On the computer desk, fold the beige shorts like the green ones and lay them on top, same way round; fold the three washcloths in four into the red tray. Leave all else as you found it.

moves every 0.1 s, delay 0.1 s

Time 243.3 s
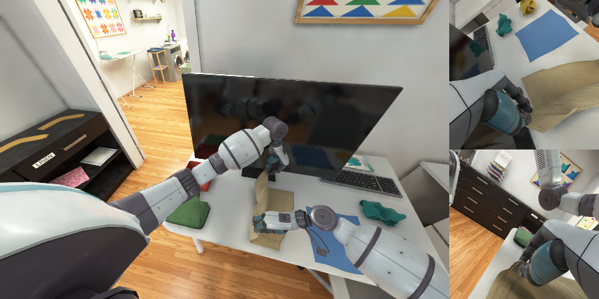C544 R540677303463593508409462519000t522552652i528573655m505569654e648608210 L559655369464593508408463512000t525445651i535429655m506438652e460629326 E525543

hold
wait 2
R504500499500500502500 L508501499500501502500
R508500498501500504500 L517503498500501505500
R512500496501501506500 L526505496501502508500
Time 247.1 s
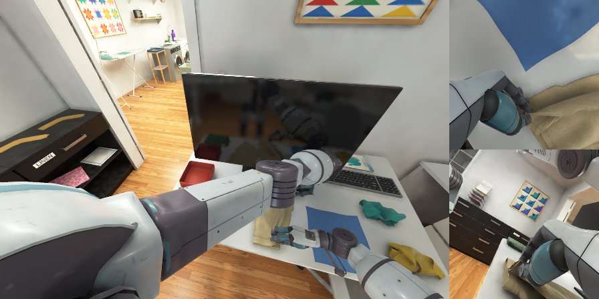C544 R560692298434573514430432521000t522553651i528573655m505569654e640622193 L599692362425565516438424519000t525445651i535429655m506438652e538594307 E525543

Rt499488501i501502499m501508500 Lt497513502i496497499m500487503
Rt498486501i500504499m500509500 Lt497516502i497495499m500485503
Rt499486502i500506501m500509501 Lt497517502i498494499m500487502
Rt500493501i500504501m500504501 Lt499508501m500496501
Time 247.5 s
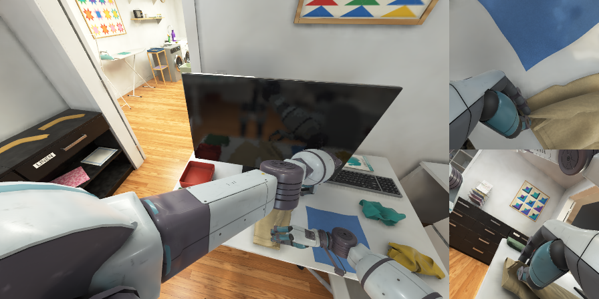C544 R560693298433573514430432521014t521541653i530575654m506576654e640622193 L599692362425565516438424519011t522457653i530426654m506425654e540593305 E525543

Rt500499500m500500501 Lt500502500i500499500
R501500500m500499500 Lm500502500
Rt500499500i500501500m500501500 Lt500501500i500498501m500499500
Rt500497500i500503500m500504500 L500500500t500503500i500497500m500497499
